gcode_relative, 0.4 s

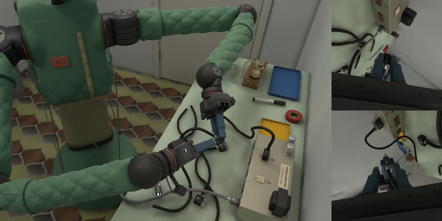R 730 310 153, -20 97 -13, -45 -21 -87, 32. L 708 366 151, 88 -24 -41, 46 20 87, 15. Camera 1188 -6 771, -69 28 -66, 37 93 1

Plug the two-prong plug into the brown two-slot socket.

T1 G91 G1 X11.0 Y-30.6 Z3.5 A-7.2 B-9.0 C2.0 S32.0
T2 G91 G1 X6.6 Y3.9 Z-12.7 A10.1 B5.9 C-2.6 S0.0
